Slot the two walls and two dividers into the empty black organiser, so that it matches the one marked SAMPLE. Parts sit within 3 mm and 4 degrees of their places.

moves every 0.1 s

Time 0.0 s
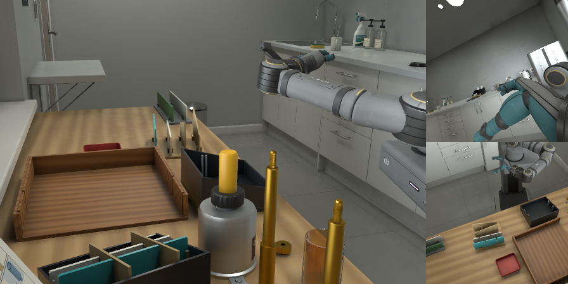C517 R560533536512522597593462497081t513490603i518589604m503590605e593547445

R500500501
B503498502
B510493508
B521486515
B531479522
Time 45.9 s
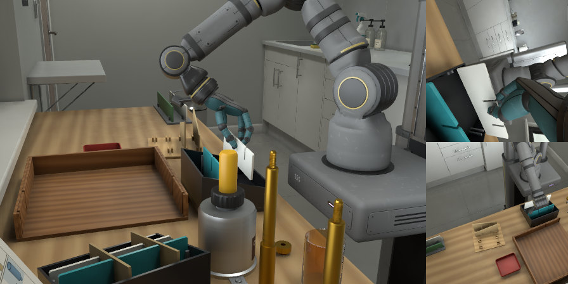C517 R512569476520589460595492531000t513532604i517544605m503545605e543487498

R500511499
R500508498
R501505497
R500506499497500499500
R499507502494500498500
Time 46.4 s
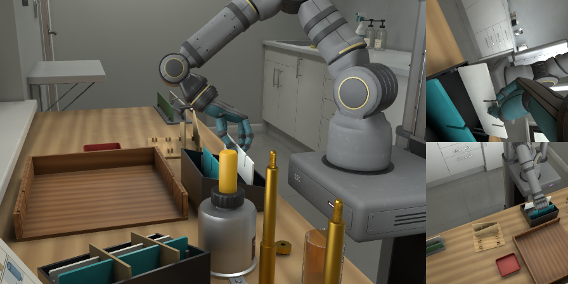C517 R512573475521589459595491531000t513532604i517544605m503545605e541489499

R499508503
R499507503t502509497m501497498
hold
hold
R499501500
hold
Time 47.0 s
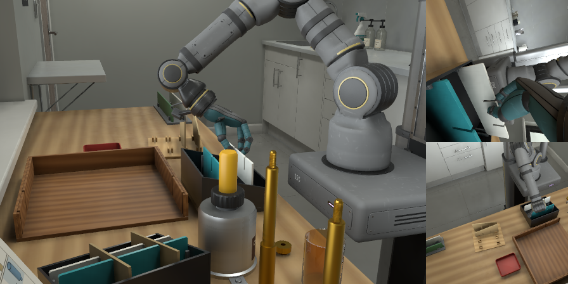C517 R512575476522587456595491531000t513532604i517544605m504545605e540491501

hold
hold
R500507500
R500514500500500501500
R500520500501500502500
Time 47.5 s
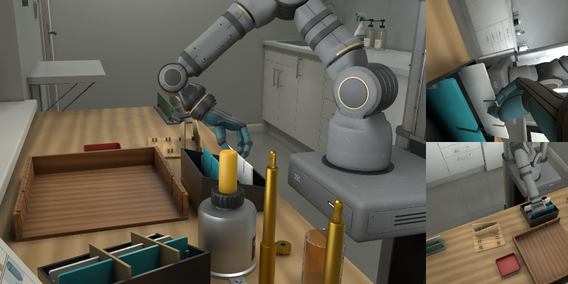C517 R512578476522587456595492531000t513532604i517544605m504545605e539492502

R500521500
R501518499
R500514500
R500508500
hold
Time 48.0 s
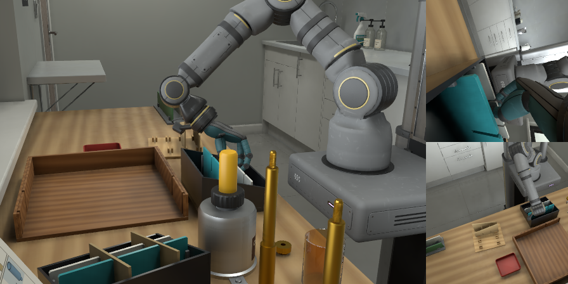C517 R512584475521588457595493531000t513532604i517544605m504545605e537495503

R500501500
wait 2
Rt501505499i500496499m500499500
Rt501500500i500501500m500499500
Rt500499500m500501500
Rt500498500i500502500m500502500
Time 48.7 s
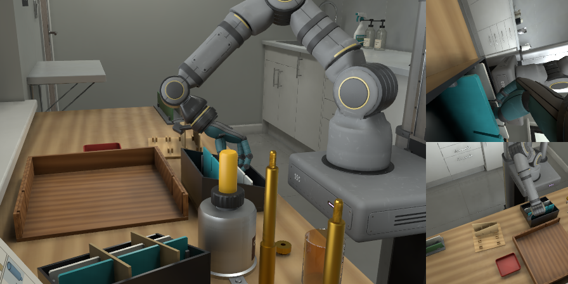C517 R512584475521588457595493531003t513531604i518546606m504546605e537495503

Rt500498500i500502500m500503500
Rt500497500i500503500m500503500
Rt500494500i500508500m500506500
Rt500496500m500506500
hold
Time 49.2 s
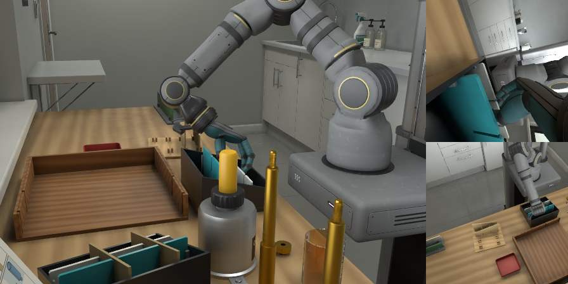C517 R512584475521588457595493531015t513525604i518553606m504553605e537495503

Rt500499500
R500494500
R500483500
R497469503500499500500
R494457509500498500500
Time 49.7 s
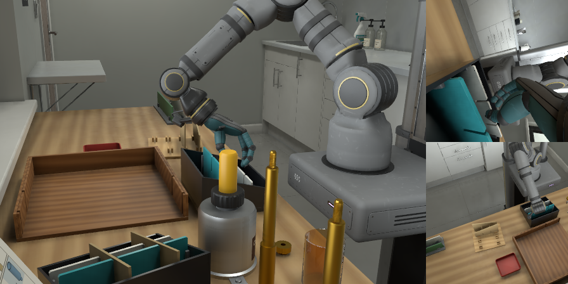C517 R511578476521588457595493531017t513525604i518554606m504554605e538493502

R489457515500491501500e512485490
R486466519499481503500
R484479521498471504500
R482489523498465504500
R481495524498463505500
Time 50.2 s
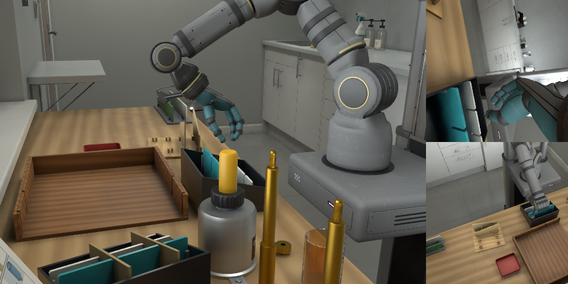C517 R507567483528588462583497555017t513525604i518554606m504554605e541490500

R481498525498462505500
R481499525498462505500
R481499525498462505500
R480499524499462506500
R480500524499462506500e509492496
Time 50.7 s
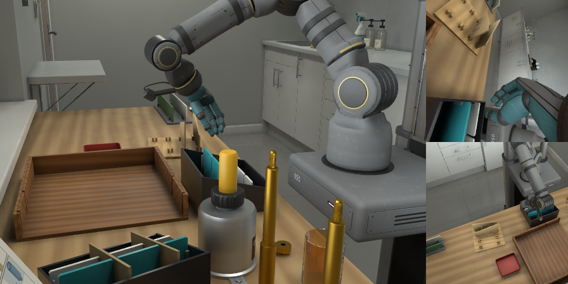C517 R498567495539590479539505592017t513525604i518554606m504554605e541490500

R479500523499462506500
R478500522498462505500
R477499520498462506500
R476499519498462506500
R475499517498463506500
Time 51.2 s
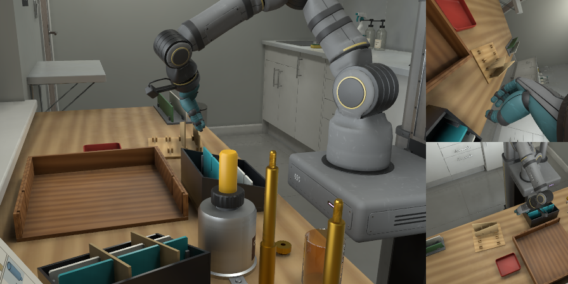C517 R489567504538592497486509599017t513525604i518554606m504554605e545487499

R475500516498463505500
R475500515498463505500
R474500513498462506500
R474500511498462506500e517493503
R473499510498462506500e516495504
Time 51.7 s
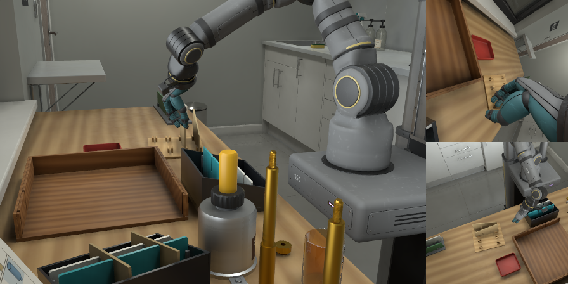C517 R479567510529595513437509577017t513525604i518554606m504554605e552484501

R472499509498462506500
R472500508497463506500
R472500507497463506500
R472500507497463506500
R471500507497463506500
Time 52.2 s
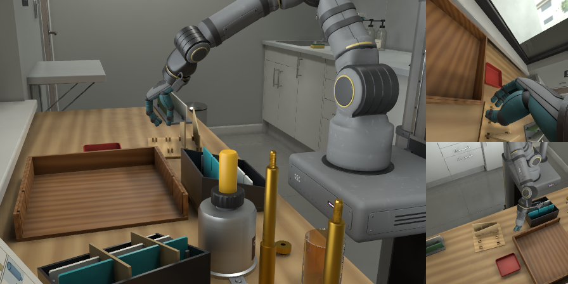C517 R467567513512597520406505534017t513525604i518554606m504554605e556485506

R471500507497462506500
R472500507497463506500
R473500507497464506500
R474502507498471505500
R474504507499480504500
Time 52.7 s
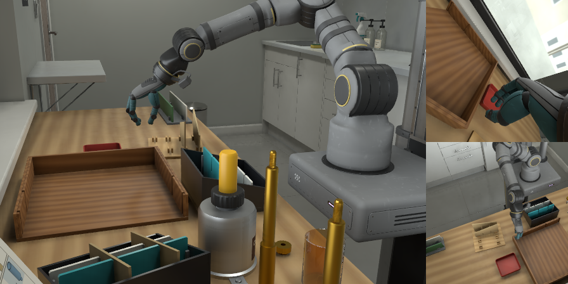C517 R455567516496598519401498487017t513525604i518554606m504554605e558497522

R479504505
R487503503
hold
hold
hold
hold
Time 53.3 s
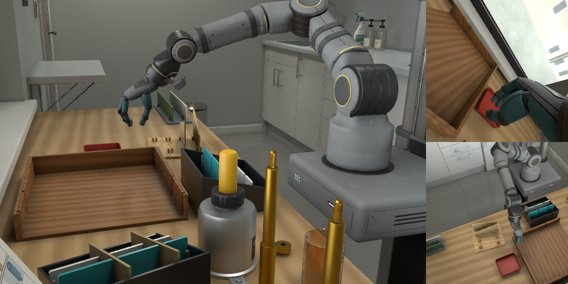C517 R451568517493598518402497481017t513525604i518554606m504554605e555503525

B497498500
B490491500
B480481500
B469472500
B461465500
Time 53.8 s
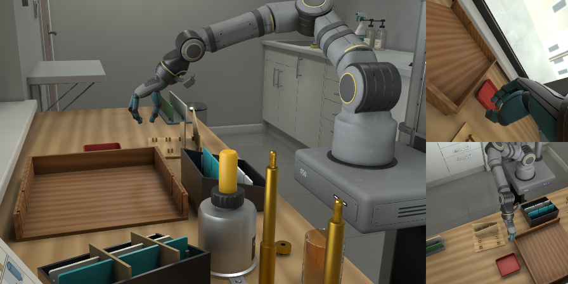C517 R457568528493598519402497481017t513525604i518554606m504554605e560503533

R501499501 B455460500
B453458500
B455459500
B459463500
B466469500
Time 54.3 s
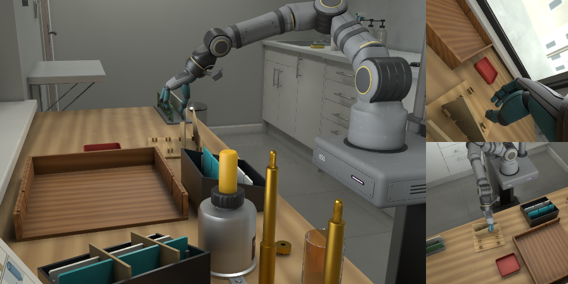C517 R474568554493598518402497481017t513525604i518554606m504554605e576503559

B475478500
B486488500
hold
hold
hold
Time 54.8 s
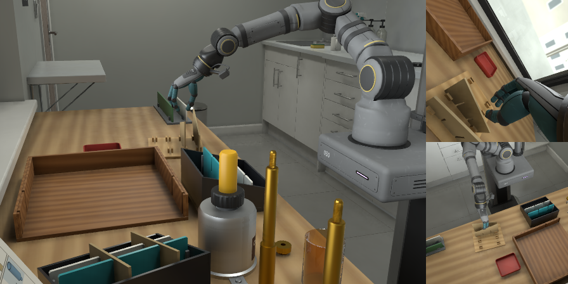C517 R477568559493598519402497481017t513525604i518554606m504554605e581503567

hold
hold
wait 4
R499509499
R499518499
R499525499500499499500
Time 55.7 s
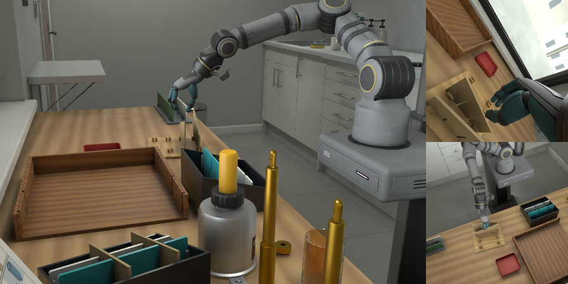C517 R477570559493598518402497481017t513525604i518554606m504554605e581503567

R498525499
R499524500
R499521500
R500514499
hold
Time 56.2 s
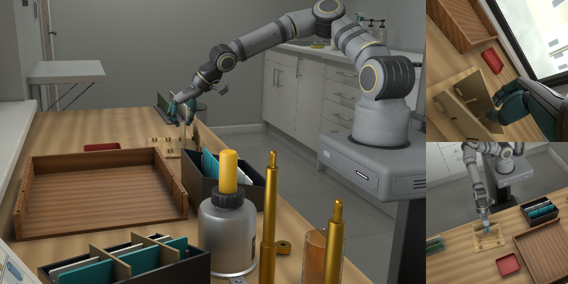C517 R477579559494598518402498480017t513525604i518554606m504554605e578506568

R500502500
hold
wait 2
Rt500503500i500496500m500497500
Rt500505500i500493499m500495500
hold
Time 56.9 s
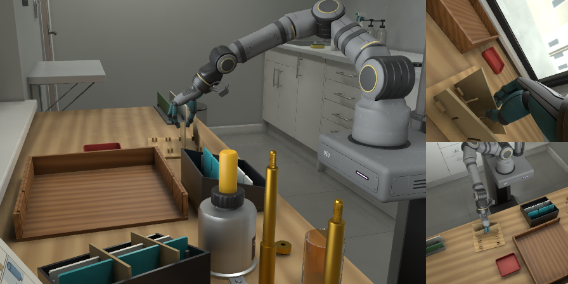C517 R477580559494598518402498480012t513527604i518551606m504552605e578506568

Rt500504500i500494500m500495500
Rt500504500i500496500m500495500
Rt500504500i500495500m500495500
Rt500504500i500495500m500495500
Rt500502499i500498499m500500499
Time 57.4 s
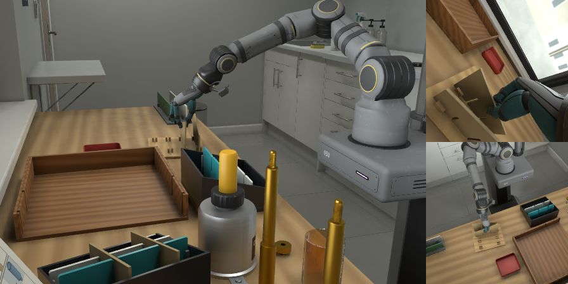C517 R477580559494598518402497480002t513531605i518545606m504545606e578506568

Rt500507498i499496498m500500499
Rt501511496i499494497m500499498
Rm500498499
Rt501510496i500492497m500496499
hold
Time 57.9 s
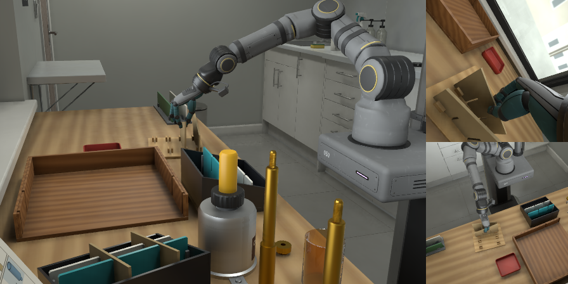C517 R477580559494598518402498480000t513533604i518545605m504545605e578506568

hold
R500490499
R500479499
R500464500
R500453500
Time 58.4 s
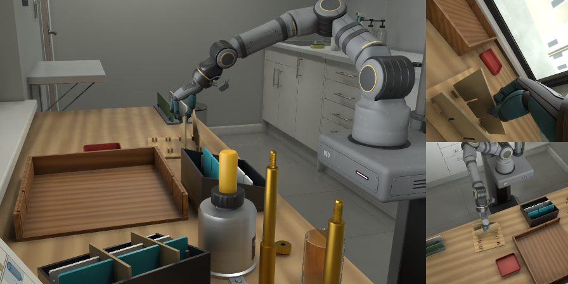C517 R477575559494598519402497480000t513532604i518544605m504545605e579505568

R500446498
R502443496500501500500
R507444489500502500500
R513447482500505500500
R520457473500511500500
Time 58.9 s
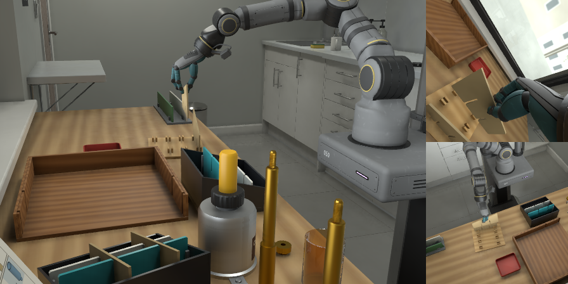C517 R479553557494598519402497482000t513532604i518544605m504545605e584497564

R525467466500517500500
R529479460500523500500e520458455
R532487456500527500500
R533494452500530499500
R533498449500531499500
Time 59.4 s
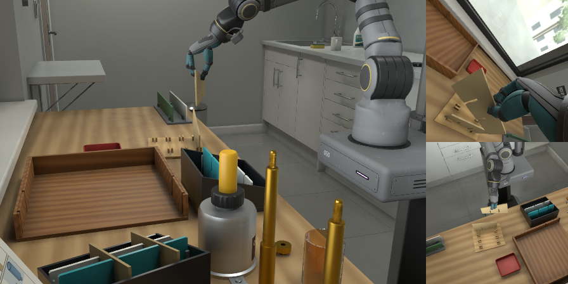C517 R491543541499598520401496513000t513532604i518544605m504545605e593481546

R531501446500532499500
R528501445500532500500
R523500443500532500500
R518499442500531500500e500499411
R512499441500530500500
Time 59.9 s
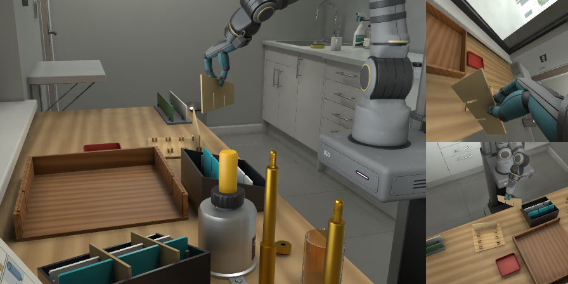C517 R502543518508598518416496555000t513532604i518544605m504545605e595474515

R508500441499530500500
R504502440499530500500
R501503439499531500500
R499507438500530499500
R498513440500529499500
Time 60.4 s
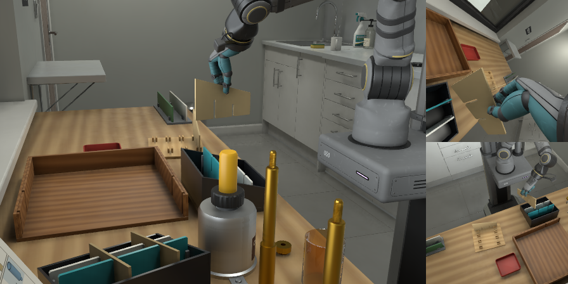C517 R504543493514598513447496585000t513532604i518544605m504545605e589484484

R498524449500522499500
R499532460499516500500
R500533475
R500528487499504500500
R499518496
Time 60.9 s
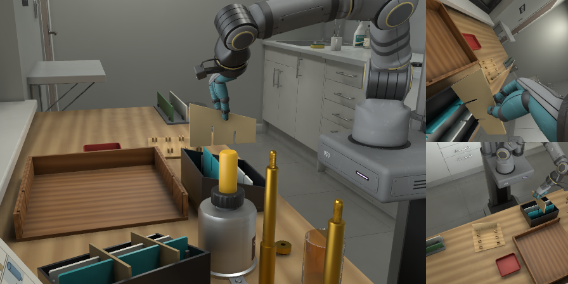C517 R504554477517598509467497595000t513532604i518544605m504545605e581496473

R499510500
hold
hold
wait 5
R500499502
hold
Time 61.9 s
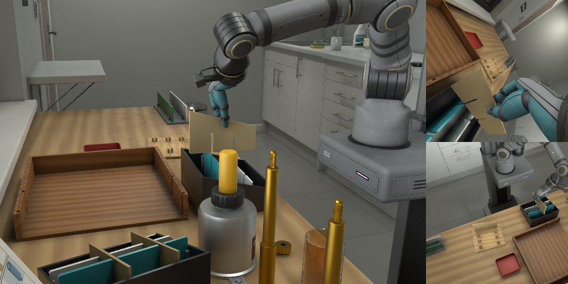C517 R504557477517598509468497595000t513532604i518544605m504545605e581496472

hold
hold
R501503502503501500500
R503506502505502500500
R503510502505502500500
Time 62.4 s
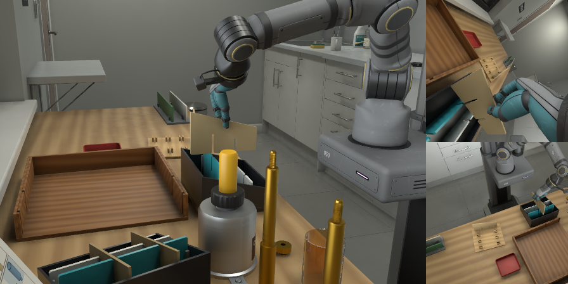C517 R505558478517598512469494595000t513532604i518544605m504545605e581497471

R502513502504501500500
R500515502
R499515501
R499510501
R500505501
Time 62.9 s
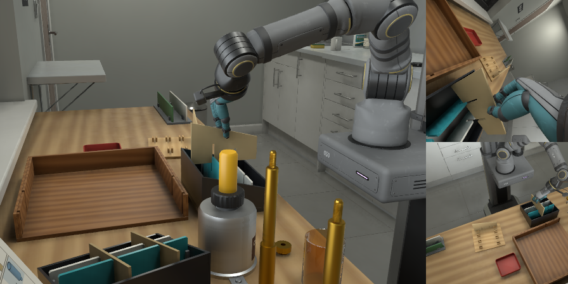C517 R505563478517597515469491595000t513532604i518544605m504545605e580500469

hold
hold
hold
R499507500
R498514500
R498519500501500500500
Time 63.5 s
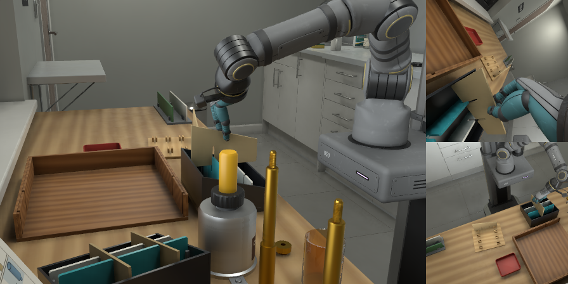C517 R505565478517597515469491595000t513532604i518544605m504545605e580501469

R498520500
R499519500
R500517501
R500512501
hold
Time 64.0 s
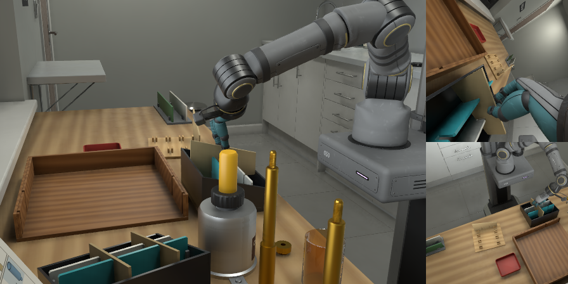C517 R505573478517597515469490595000t513532604i518544605m504545605e579504467

hold
hold
hold
R500507501
R500513501
R500516501500499500500
